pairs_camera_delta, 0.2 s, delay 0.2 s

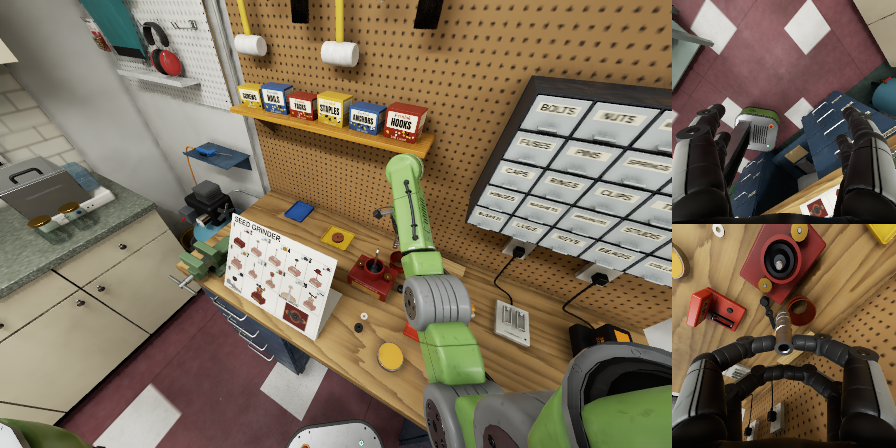R 221 38 739, 21 67 71, -12 -70 70, 12, tips 18 -13 130, 18 14 130, -18 5 130, -18 -6 130. L -678 389 380, 0 71 70, -25 -68 69, 126, tips 18 74 147, 18 -74 147, -18 -74 147, -18 74 147. Base. Head -6 44. Camera 801, 0 -71 -70

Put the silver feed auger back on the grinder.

R: position x=-57 y=-9 z=-21 rotation rx=-0.7 ry=-2.6 rz=-2.7 grip=-12 thumb thumb_x=+0 thumb_y=+9 thumb_z=-5 index index_x=+0 index_y=-13 index_z=-7 middle middle_x=+0 middle_y=-12 middle_z=-8 ring ring_x=+0 ring_y=+12 ring_z=-8 | L: position x=+0 y=+0 z=+0 | base forward=+0 left=+0 turn_left=+0.0
